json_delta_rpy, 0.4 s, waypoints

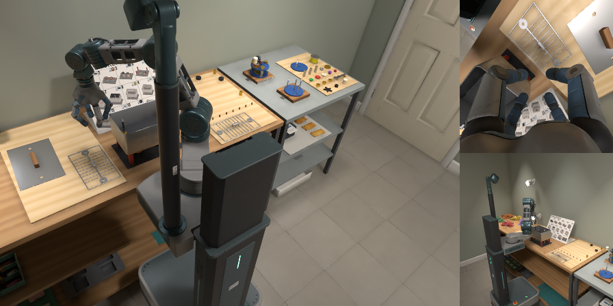R 483 196 211, 0 -2 -100, 100 5 -1, 53, tips 0 -35 158, 38 0 158, 0 37 158, -38 0 158. Base. Camera -631 461 1063, 55 -48 -68, -59 -80 9

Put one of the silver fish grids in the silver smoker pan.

{"arm": {"position": {"x": -28.7, "y": 48.4, "z": -68.9}, "rotation": {"roll": 0.7, "pitch": 0.0, "yaw": -1.3}, "grip": 0.20, "thumb": {"thumb_x": 0.0, "thumb_y": 9.6, "thumb_z": -2.0}, "index": {"index_x": -14.4, "index_y": 0.0, "index_z": -3.0}, "middle": {"middle_x": 0.0, "middle_y": -14.0, "middle_z": -3.0}, "ring": {"ring_x": 14.4, "ring_y": 0.0, "ring_z": -3.0}}}
